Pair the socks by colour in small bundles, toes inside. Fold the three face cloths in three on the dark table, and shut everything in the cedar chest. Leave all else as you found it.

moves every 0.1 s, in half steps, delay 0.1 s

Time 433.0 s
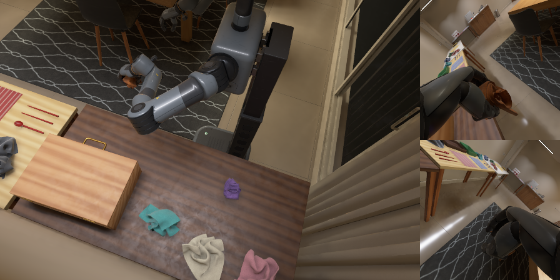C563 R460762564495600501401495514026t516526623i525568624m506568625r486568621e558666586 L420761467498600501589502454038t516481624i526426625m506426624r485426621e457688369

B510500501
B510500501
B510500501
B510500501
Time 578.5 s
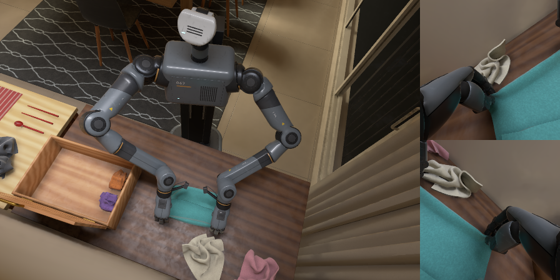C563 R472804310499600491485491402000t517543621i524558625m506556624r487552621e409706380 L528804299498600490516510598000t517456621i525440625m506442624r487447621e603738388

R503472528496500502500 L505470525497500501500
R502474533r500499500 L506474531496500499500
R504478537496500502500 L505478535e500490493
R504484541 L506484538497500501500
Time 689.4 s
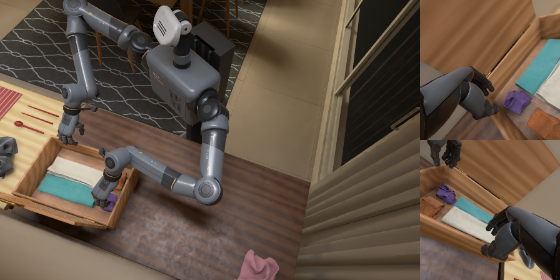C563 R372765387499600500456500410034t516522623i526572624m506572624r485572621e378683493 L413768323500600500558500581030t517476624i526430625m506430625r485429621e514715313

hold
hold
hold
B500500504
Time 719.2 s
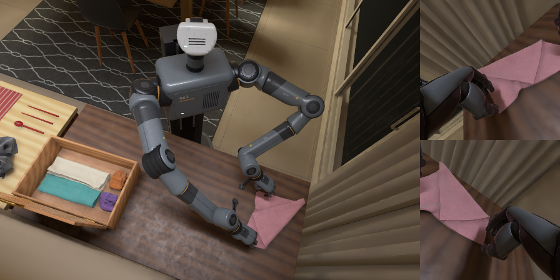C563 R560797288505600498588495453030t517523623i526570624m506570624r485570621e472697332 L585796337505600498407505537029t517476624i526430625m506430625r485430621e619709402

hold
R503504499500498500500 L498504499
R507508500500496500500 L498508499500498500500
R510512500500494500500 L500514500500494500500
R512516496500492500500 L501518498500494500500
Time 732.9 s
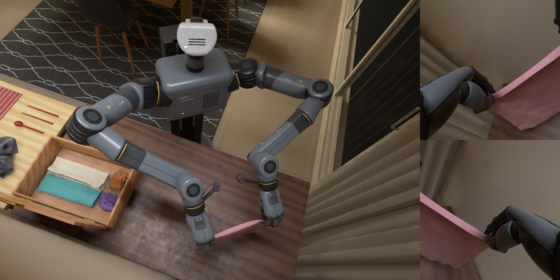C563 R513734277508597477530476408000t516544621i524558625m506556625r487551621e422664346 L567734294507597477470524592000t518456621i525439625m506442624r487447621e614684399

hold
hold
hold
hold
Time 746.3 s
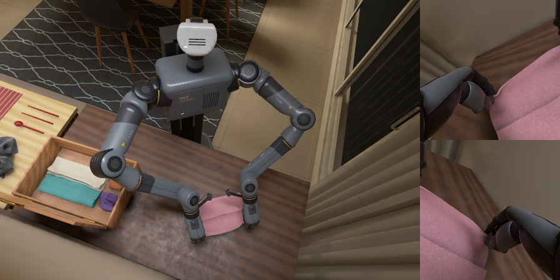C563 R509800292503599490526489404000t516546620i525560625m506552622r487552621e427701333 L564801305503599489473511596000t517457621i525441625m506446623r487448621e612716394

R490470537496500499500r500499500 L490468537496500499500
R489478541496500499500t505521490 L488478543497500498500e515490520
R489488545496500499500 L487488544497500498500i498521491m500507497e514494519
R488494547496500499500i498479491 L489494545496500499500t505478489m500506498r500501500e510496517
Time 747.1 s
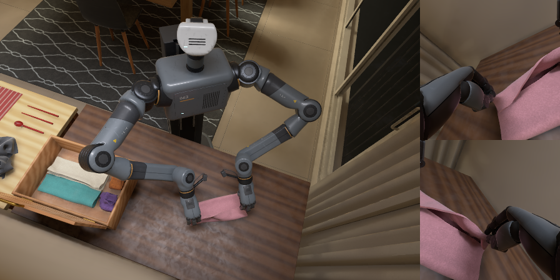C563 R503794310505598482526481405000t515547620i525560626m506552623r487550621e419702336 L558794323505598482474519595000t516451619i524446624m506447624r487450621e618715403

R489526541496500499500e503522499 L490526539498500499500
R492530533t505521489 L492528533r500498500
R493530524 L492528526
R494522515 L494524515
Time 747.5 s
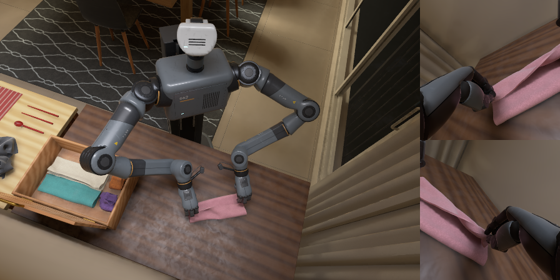C563 R501800318505598480526479406000t515547620i525560626m506553623r487550621e420707336 L556800331506598480474521594000t516451619i524446624m506447624r487450621e618720405

R498516511 L497516508
R499508504 L499508504t503488494i499512495m500505498
L501504503t502495497i499507497m500503499
R500500500m500493497 Lt501503500i500503499m500501500
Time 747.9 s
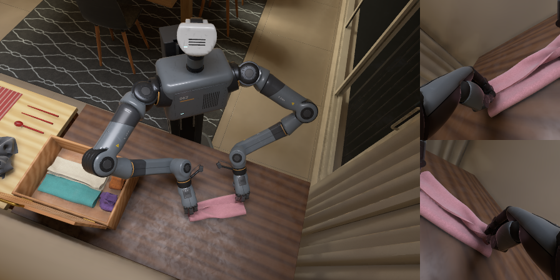C563 R501803320505598480526479406000t515547620i525560626m506553623r487550621e420708336 L556802332505598480474521594000t516451620i524446624m506447624r487448621e618721405

Lt500508502i500499501m500498501
Ri498478491
hold
L499498497t500503501i500499500m500499500r500499500
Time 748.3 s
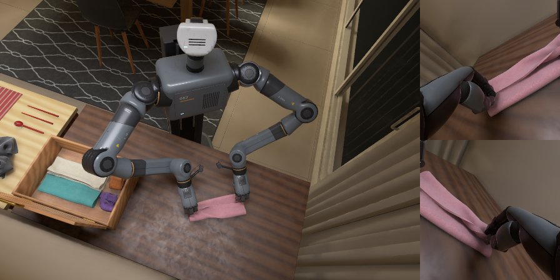C563 R501803320505598480526479406000t515547620i525560626m506553623r487550621e420709336 L556803333505598480474520594000t516458621i524445625m506445625r487448621e618721405

L500496493502502501500t500506501i500496500m500496500r499494500
L501494488506504502500t500509501i501493500m500494500r499493500
L502494482509506501500t500513501i501489500m500489500r499488500e499476487
L503496478511508502500t501506501i500495500m500495500r499493500
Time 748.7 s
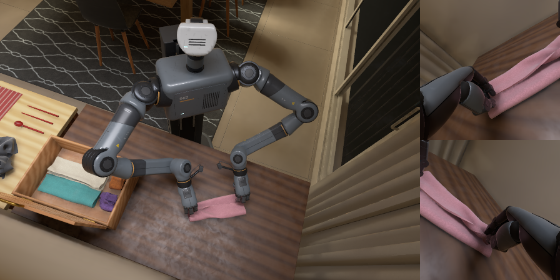C563 R501803320505598480526479406000t515547620i525559626m506553623r487550621e420709336 L556802331504598482475518595006t516464622i525441625m506442625r487444621e618720405

L501498474511508502500t501507501i501493500m500493500r499491500
L502500475511506502500i500496500m500496500
L504502476509506501500t500505501i500495500m500495500r499494500
L503502481506506502500t500503500
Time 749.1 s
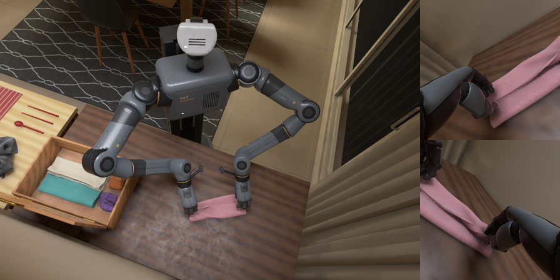C563 R501803320505598480526479406000t515547620i525559626m506553623r487550621e420708336 L556802326502599490480510597024t517473623i525432625m506433625r486433621e617716402

L502504487
L500502493
L499502497500500500500
L500500500
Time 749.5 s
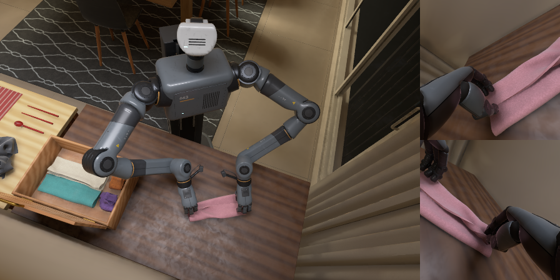C563 R501803320505598480526479406000t515547620i525559626m506553623r487550621e420708336 L557803323501600493483507598030t517476624i526430625m506430625r485430621e617715400

hold
hold
L502502501
L502506501
L500508500502500501500
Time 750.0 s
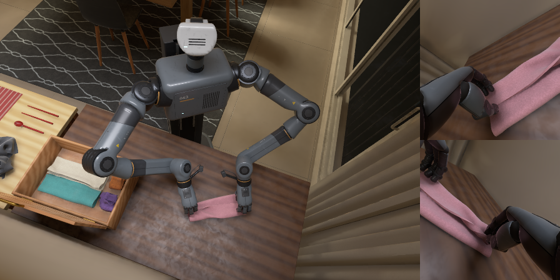C563 R501803320505598480526479406000t515547620i525559626m506553623r487550621e420708336 L557803323501600493483507598030t517476623i526430625m506430625r485430621e617716400

L500510500
L500512500503500499500
L499512502
L499510502
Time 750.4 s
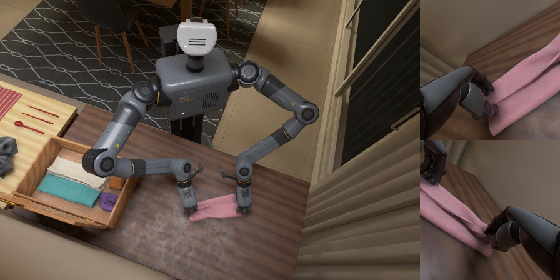C563 R501803320505598480526479406000t515547620i525559626m506553623r487550621e420708336 L557805323501600494483506598030t517476623i526430625m506430625r485430621e616717400

L501508503
hold
Li500501499
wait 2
Lt500498500i500502500m500502500r500502500
Lt501492498i500504499m500503499r501506500
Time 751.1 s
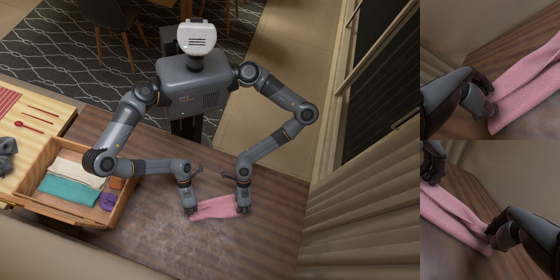C563 R501803320505598480526479406000t515547620i525559626m506553623r487550621e420708336 L557806323501600494483506598030t517476623i526430624m506430625r485430621e616718400

Lt502481495i499510498m500506498
L499500502t503471490i499515496m500509497
Lt503475491i499514496r500502500
L501500503i499511497m500507499r500503500
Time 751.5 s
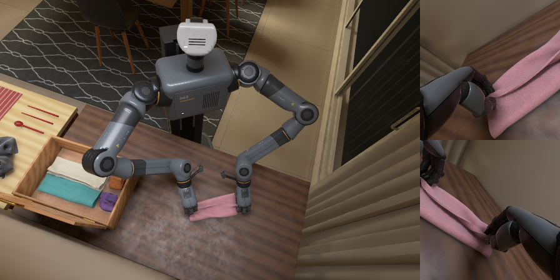C563 R501803320505598480526479406000t515548620i525559626m506553623r487550621e420708336 L557806324501600495483506598002t518457618i525439622m506437622r486435621e616718400

Rr500499500 Lt502486494i499512497m500506499r500504500
Lt502485494i499513496m500507499r500504500
L499502502498500499500t502483492i499514495m500507498r500504500
Li499515495m500507498r500504500
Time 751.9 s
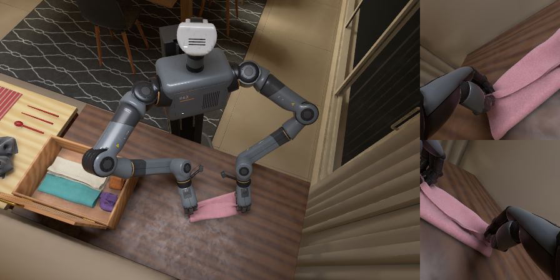C563 R501803320505598480526479406000t516549619i524554624m506553623r487549621e420708336 L557806324501600494483506598000t518456619i525439623m506440623r486440621e616718400

Lt502482492i499516495
L501500503499500502500i499516494m500507497
Lt502481491i499517494m500508497r500502499
Lm500509497
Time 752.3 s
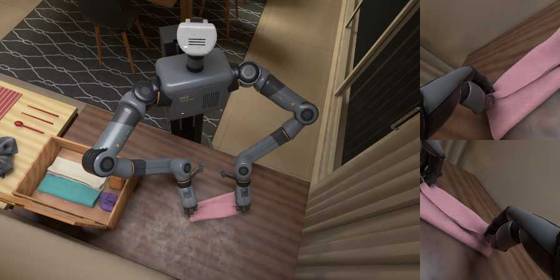C563 R501803320505598480526479406000t516549619i524554624m506553623r487549621e420708336 L557806324501600493483507598000t518455620i525439624m506441624r487443621e616718401

Lr500502500
Lt503480490i499518493
Lm500509496
Lr500501500
hold
L501498503498500499500
L498494506496498499500
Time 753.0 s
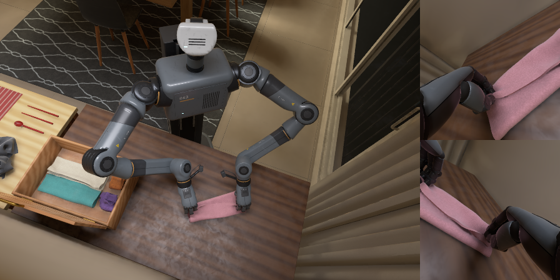C563 R501803320505598480526479406000t516549619i524554624m506553623r487549621e420708336 L557806325501600492483508598000t518455620i525439624m506441624r487445621e616718401

L497490512494496498500
L497486515494494498500e502498504
L498490518491492499500e502500504
L494492520491492499500e502510508
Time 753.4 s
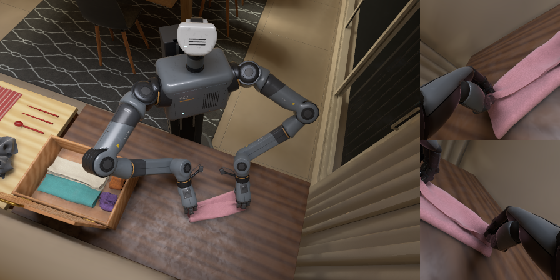C563 R501803320505598480526479406000t516549619i524554624m506553623r487549621e420708336 L556804327503599488479512597000t518455620i525439624m506442624r487446621e617718402

L494496523492492497500e502514508
L494498523492492497500
L494500523494492498500
L494500520496492499500
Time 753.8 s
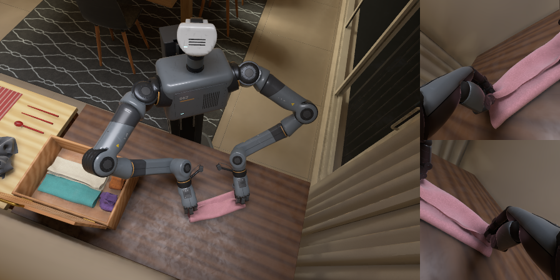C563 R501803320505598480526479406000t516549619i524554624m506553623r487549621e420708336 L555803332505598482473519594000t518455620i525439624m506442624r487446621e617721404

L496500517496494499500
L498500511
L499500504500498500500
hold
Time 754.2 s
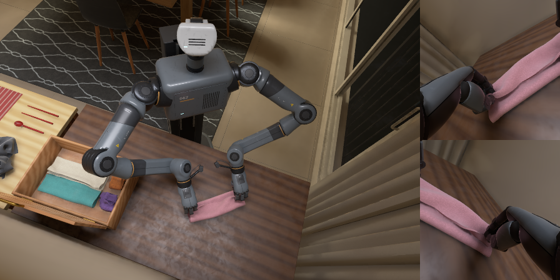C563 R501803320505598480526479406000t516549619i524554624m506553623r487549621e420708336 L554803334506598480470521593000t518455620i525439624m506442624r487446621e617723404

hold
L499500502
R499500504t504516492i499487494m500494497r500502500 L498500503t502483493i499516494m500508497
R498502506t503502499i500496497m500500499r499507500 L498500506t501495498i499509497m500503498r500497500
R497502508t501487503i500505500m500507501r499507500 L498502506t499509503i500502500m500498500r499494500
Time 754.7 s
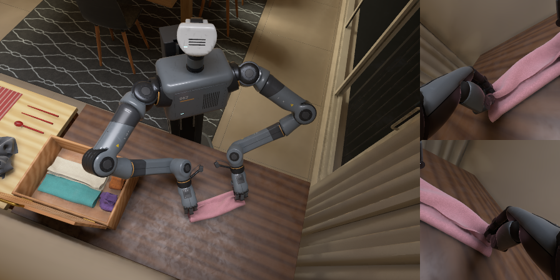C563 R501803320505598480526479406000t516549619i524554624m506553624r487549621e420709336 L554803335506598480470521593000t518455620i525439624m506441624r487446621e617723404

R498502506t501487504i500503501m500504501r499507500 L498502506t499513503i500499500m500497500r499493500
R498502506t500484504i501507501m500508501r499509500 L497502508t499515503i500497500m500496500r499494500
R497502508t500492502i500504501m500503501r500505500 L497502508t500509502i500497500m500498500r500497500
R497500508t500492500i501507500m500506500r499507500 L498502506t500506501i500496500m500496500r500496500
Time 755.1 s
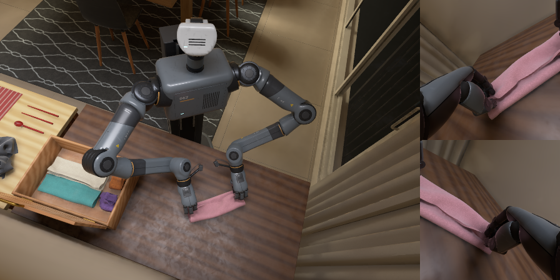C563 R500803321505598480526479406006t517536623i525559625m506559624r486559621e420709336 L554804336506598480470520593012t517467623i525438625m506438624r486438621e617724405

R498500506t500498500i500501500m500501500r500501500 L498500506t500502500
R500502507t500494500i501506500m500506500r499506500 L497500508t500503500i500496500m500495500r500495500
R499502509t500498500i500501500m500502500r500502500 L499502509t500501500i500498500m500498500r500498500
R496500509500498500500t500493500i501507500m500507500r499507500 L498502511t500505500i500495500m500495500r500495500
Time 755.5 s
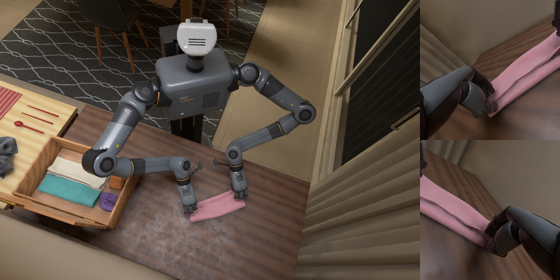C563 R500803323505598480526479406020t517529624i525565625m506565625r486566621e420710336 L553804338506598480470520593023t517473624i525434625m506433624r486433621e617724406

R494500513 L497500515
R492500519e497498501 L494498520e502496501
R492500523500498500500 L492496523
R494498523 L490496522
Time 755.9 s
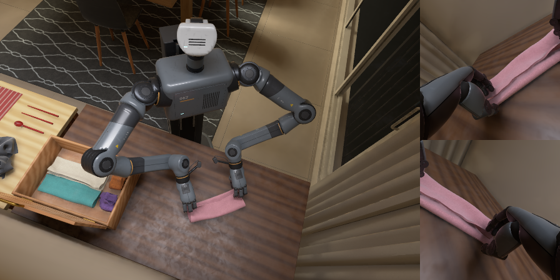C563 R499803326505598480527479406031t517523624i526571625m506571625r485571621e419710336 L552804341506598480470521593031t517477624i526429625m506429624r485429621e618724406

R497496519500498500500e486508507 L489496519
R502490511502496501500e484506509 L487490513
R508482503503494499500e486496507 L487482505503500499500
R509480497504496501500e492492504 L489480495
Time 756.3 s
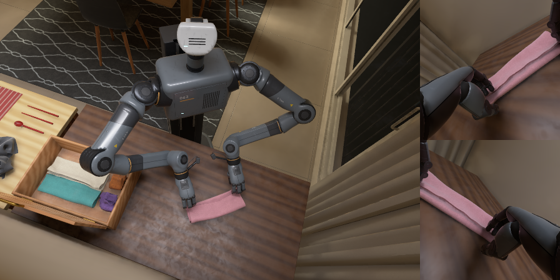C563 R498802330506598481529480406032t517523624i526571625m506571625r485571621e416711338 L550802345506598481470520593032t517477624i526429625m506429624r485429621e617725406

R512482489e504488498 L495480489503500502500
R513486485502500501500e502488497 L497484486503500502500
R510490482e505488496 L500490483
R507494483e505490496 L498494484
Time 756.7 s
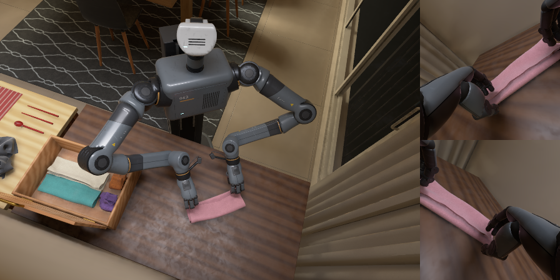C563 R501799328506598483530482407032t517523624i526571625m506571625r485571621e416709338 L549799343505598483470518594032t517477624i526429625m506429624r485429621e617723405

R503498488502500501500e501494498 L499496487
R503498492
hold
hold
